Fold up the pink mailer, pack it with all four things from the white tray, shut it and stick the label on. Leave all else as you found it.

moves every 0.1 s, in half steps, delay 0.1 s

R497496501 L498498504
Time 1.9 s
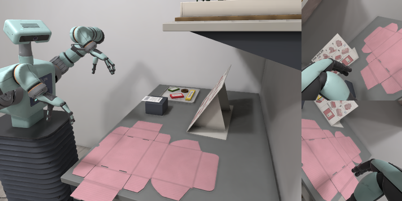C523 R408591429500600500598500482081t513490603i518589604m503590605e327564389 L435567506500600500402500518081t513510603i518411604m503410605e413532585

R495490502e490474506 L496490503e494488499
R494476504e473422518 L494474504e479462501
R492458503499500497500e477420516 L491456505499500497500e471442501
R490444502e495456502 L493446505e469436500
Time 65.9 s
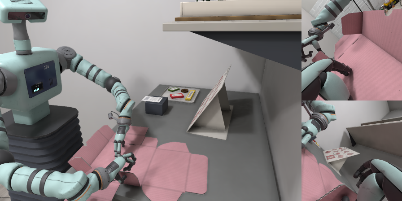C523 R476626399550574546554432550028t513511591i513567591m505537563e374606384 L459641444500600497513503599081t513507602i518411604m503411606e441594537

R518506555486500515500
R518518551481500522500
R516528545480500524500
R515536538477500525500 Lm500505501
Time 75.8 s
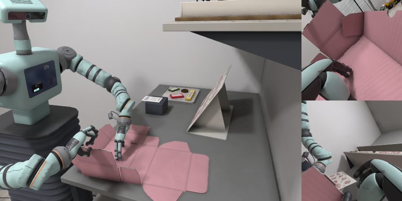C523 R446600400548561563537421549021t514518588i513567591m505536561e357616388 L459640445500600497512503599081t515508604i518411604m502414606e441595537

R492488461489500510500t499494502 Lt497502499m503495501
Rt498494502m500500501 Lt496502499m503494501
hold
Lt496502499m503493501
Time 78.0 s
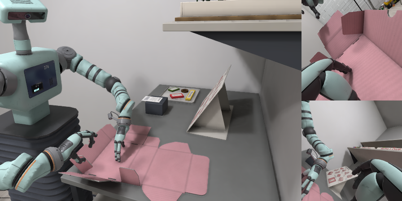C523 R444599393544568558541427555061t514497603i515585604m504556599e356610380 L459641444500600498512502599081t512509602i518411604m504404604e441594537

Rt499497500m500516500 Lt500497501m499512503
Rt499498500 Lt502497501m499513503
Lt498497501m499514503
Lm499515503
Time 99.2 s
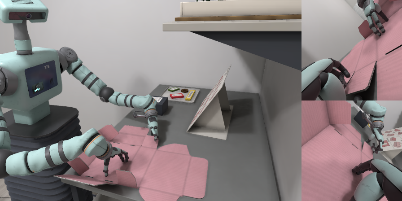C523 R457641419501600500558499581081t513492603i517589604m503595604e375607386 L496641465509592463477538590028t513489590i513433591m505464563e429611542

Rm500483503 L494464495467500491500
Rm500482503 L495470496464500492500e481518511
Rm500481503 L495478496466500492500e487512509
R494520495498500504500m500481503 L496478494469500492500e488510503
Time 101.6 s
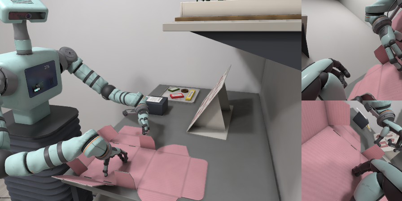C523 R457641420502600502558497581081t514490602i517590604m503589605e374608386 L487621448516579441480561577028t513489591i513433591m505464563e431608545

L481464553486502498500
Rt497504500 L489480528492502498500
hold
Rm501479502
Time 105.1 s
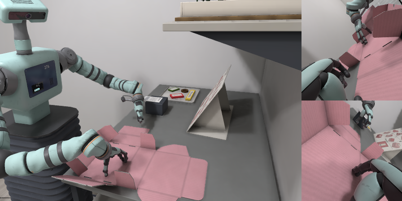C523 R457641420502600502558497581081t513491602i517590604m504589605e374607386 L478634496507596474477527593028t513489591i513433591m505464563e425602584

hold
L502498496
hold
hold
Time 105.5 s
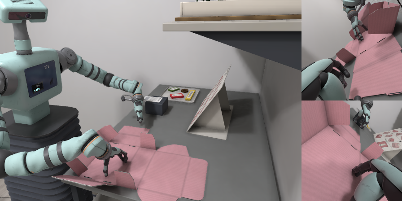C523 R457641419503600502558497581081t513492602i517590604m504589606e374608386 L477635498506597477477524594028t513489591i513433591m505464563e425602585

hold
Rm501483502
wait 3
Rt498503501
hold
hold
L498524490
Rt499503500m500484502 L494546484
L496538485
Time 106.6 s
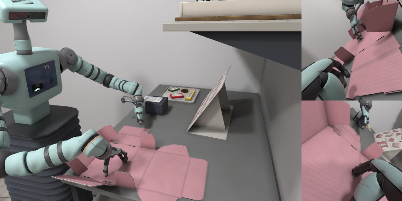C523 R457641420502600502558497581081t513491602i517590604m504589605e374607386 L477639497506597477477524594028t513489591i513433591m505464563e424603584

Rm500485502 L498522490
L496510489
L495502487
L496502485t501501500
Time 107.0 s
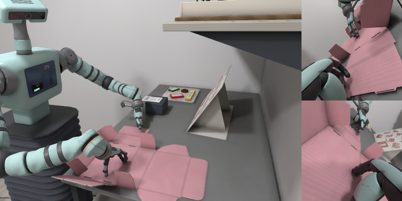C523 R457641420502600502558497581081t512492602i517590604m503589605e374607386 L476643495506597477477524594027t512488590i513433591m505464563e423605582

Rm501485502 L498502486
L497502488
L498502490499500502500t502500500
Rt500503501m502486502 Lt503499500
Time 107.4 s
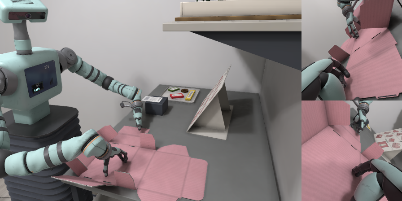C523 R457641420503600502558497581081t512491602i517590604m503588605e374607386 L476643494506597477477524594029t511490591i513433591m505464563e424606581

L499498493
Rm502487503 L499492493497500501500
L499484493496500500500t503498499
Rm501489503 L497474492492500498500
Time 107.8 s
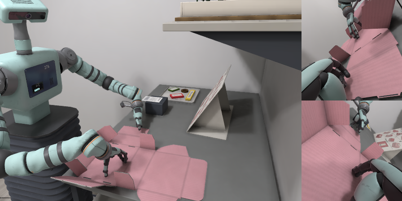C523 R457641419503600502558497581081t513491602i517590604m504587605e374607386 L476642493505597476477524594029t513490591i513433591m505464563e424606581

Rm501490503 L495466491492500498500
Rm501491503 L496464489e499500502
Rt501503500m501492503 L497466488498500499500t501498499e503498499
Rm501493503 L496468485t501498499e509492500
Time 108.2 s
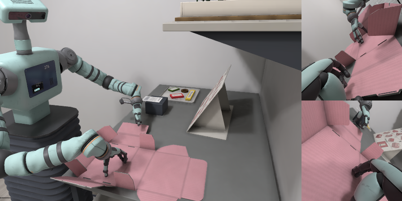C523 R457641419503600502558497581081t512491602i517590604m503586605e374608386 L476635492507596472477528593029t514489591i513433591m505464563e424605582

L496468485
Rm501494502 L496466485
L497468488
Rm501495502 L504488506
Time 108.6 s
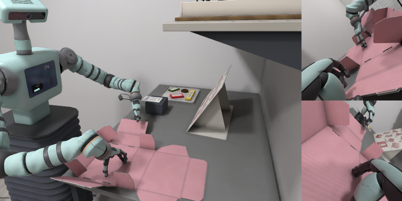C523 R457641419503600502558497581081t512492602i517590604m503587606e374608386 L475629490507596472478529593027t514488590i513433591m505464563e426603582

L513514528t499500500
Rt501501500m501496502 L512548535497498501500t499501500
L509570527496500500500
Rt502501501m501497503 L505550513t499501500
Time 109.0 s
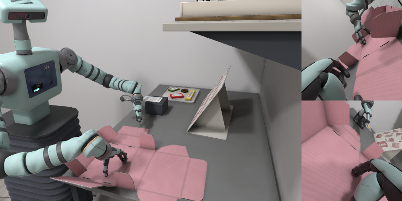C523 R457641419503600502558497581081t513493602i517590604m504587605e374607386 L477635496507595471477530593027t514488590i513433591m505464563e424603584

L501516503
Rm501498503
Rm501499502
Rt502501500
Rm501500501
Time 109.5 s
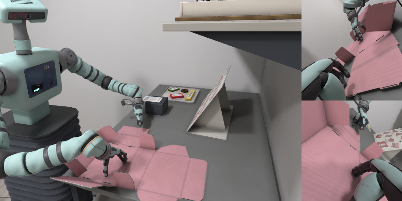C523 R457641419503600502558497581081t513493603i517590604m504587606e374608386 L477639497507595470478531592027t513488590i513433591m505464563e421606584

hold
hold
Rm500501501
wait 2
Rm500502502
hold
Rt503500500m500503502
hold
Rt503500500
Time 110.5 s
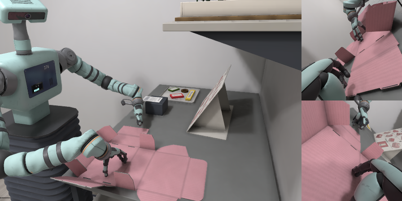C523 R457641419503600502558497581081t513494603i517590604m504588606e374607386 L477639497507595470478531593027t513488590i513433591m505464563e421606584

Rm500503501 L500506496502498501500
L495518487508498502500
Rm500504500 L493520481510498503500
L494512484
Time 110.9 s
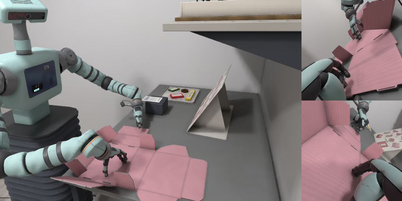C523 R457641419503600502558497581081t513494602i517590604m504588606e374607386 L476642495507596474476527593027t513488590i513433591m505464563e422606583

L495504487
L496500489
Rm500505501 L498500490
L499498493498500499500t502500500
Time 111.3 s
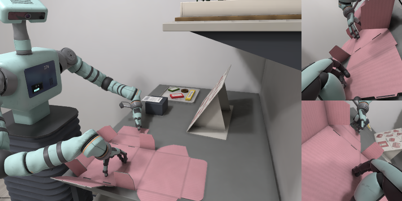C523 R457641419502600501558498581081t513494602i517590604m504588605e374607386 L475643493506597475476526594028t511489590i513433591m505464563e422607581

L499492493496500500500
Rt504500500 L499484493494500499500t503499500
Rm500506500 L499476493494500499500
L497470492492500498500t504498499
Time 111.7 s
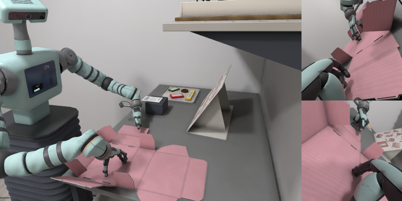C523 R457641419502600501558497581081t513493602i517590604m504588605e374607386 L475640493507596472476528593030t511490591i513433591m505464563e422607582

Rm500507500 L496464489490500497500
L497462488489500499500t504498499
L496460485489500499500
L495462482490500497500
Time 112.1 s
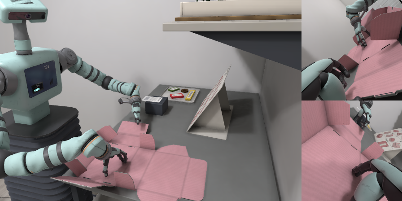C523 R457641419502600501558498581081t513494602i517590604m504589605e374607386 L475633491509594466477535591029t513489591i513433591m505464563e422606583

Rm500508500 L493462481492498498500t503498499
L494464480491498500500e498506495
L493464479489500499500t503499500
L493466477492500498500
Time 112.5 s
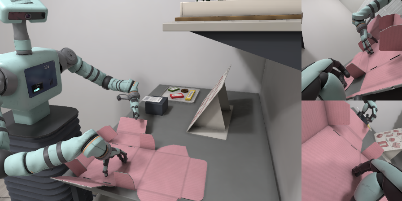C523 R457641419502600501558498581081t513494602i517590604m504589605e374607386 L474625487510591460477541588027t514488590i513433591m505464563e423605583

L492468474494500499500
L492470474t502500500
Rm499508500 L492472474496500500500t501501500
L491472473494500499500
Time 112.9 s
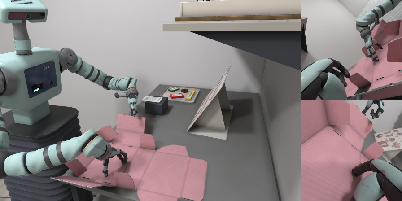C523 R457641419502600501558498581081t513494602i517590604m504589605e374607386 L472618482511590457478544587027t514488590i513433591m505464563e425605581

Rm499509500 L499478493498500499500
L511488528504500500500
L518510551510500503500t500500499
Rt504499500m499508500 L521540554513500504500t499500500
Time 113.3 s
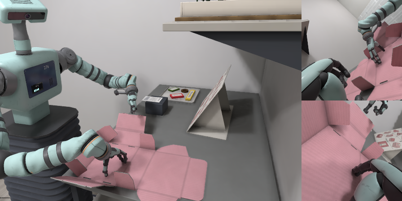C523 R457641419502600501558498582081t513495602i517590604m504591605e374607386 L472615484511590458478544587028t515489590i513433591m505464563e426603581

L520562547515500505500t498500500
Rm499503501 L516574536516500503500
Rm499500501 L509562522513500502500
Rm499498501 L503528508
